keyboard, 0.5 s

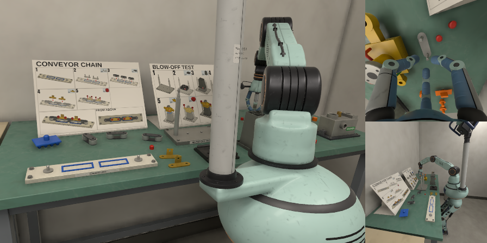R 389 326 1291, -1 100 -1, 29 1 96, 27, tips 0 -25 147, 17 10 147, -18 10 147. Base. Camera 394, 2 31 95, 100 -7 0

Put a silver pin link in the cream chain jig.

> d5 f6 w5 e2 x27 thumb 0 15 -7 index -20 -12 -12 middle 20 -12 -12
